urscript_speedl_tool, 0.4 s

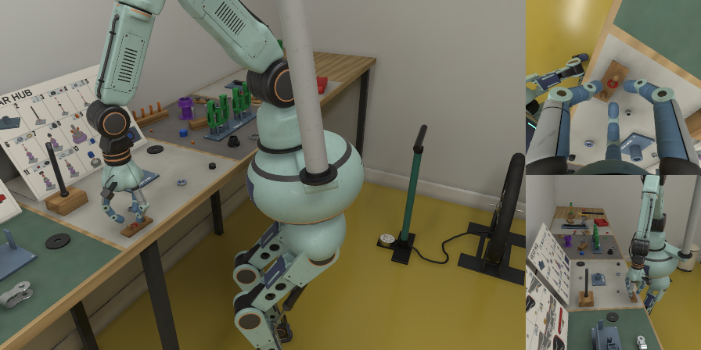R -345 587 844, 0 100 0, -84 0 55, 36, tips 0 -26 147, 23 13 147, -22 13 147. Base. Camera 1428, -2 50 87, 100 4 0

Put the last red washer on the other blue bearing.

speedl(in_tool([0.001, 0.000, 0.037, 0.00, -0.01, 0.00]), a=5)
rq_move(190)
set_thumb([0.000, 0.000, 0.000])
set_index([0.000, 0.000, 0.000])
set_middle([0.000, 0.000, 0.000])
set_base([0.000, 0.000, 0.000])
